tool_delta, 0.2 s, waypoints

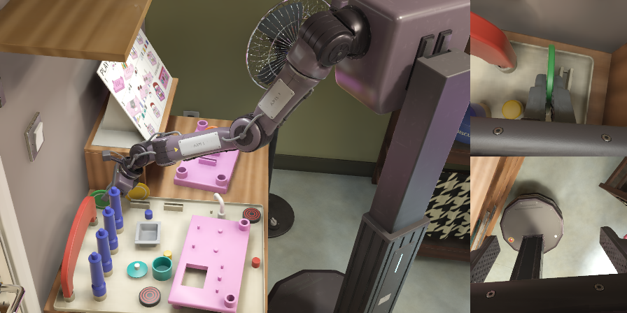R 403 775 1619, 0 100 0, 85 0 53, 110. L -314 1173 1215, -58 81 -4, -8 0 100, 5. Base. Camera 1995, 4 63 77, 100 -7 0

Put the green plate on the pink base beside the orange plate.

R500500500500500500500 L500500481500500500495 B500500500
